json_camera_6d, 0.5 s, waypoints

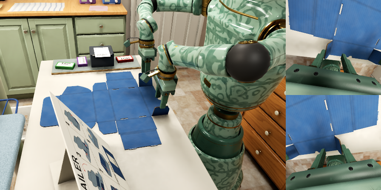R 12 -105 1079, -3 89 45, -25 -44 86, 51. L 68 19 906, -9 74 67, -24 -67 70, 51. Base. Camera 606, 6 -82 -57
{"right": {"position": [0.012, -0.105, 1.079], "rotation": [-0.968, 0.087, -0.235, -0.249, -0.444, 0.861], "gripper": 0.051}, "left": {"position": [0.068, 0.019, 0.906], "rotation": [-0.965, 0.097, -0.242, -0.244, -0.668, 0.703], "gripper": 0.051}, "base": [0.000, 0.000, 0.000]}

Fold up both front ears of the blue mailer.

{"right": {"position": [0.021, -0.077, 1.053], "rotation": [-0.968, 0.092, -0.232, -0.243, -0.129, 0.961], "gripper": 0.030}, "left": {"position": [0.057, 0.004, 0.941], "rotation": [-0.966, 0.102, -0.238, -0.201, -0.876, 0.438], "gripper": 0.030}, "base": [0.000, 0.000, 0.000]}
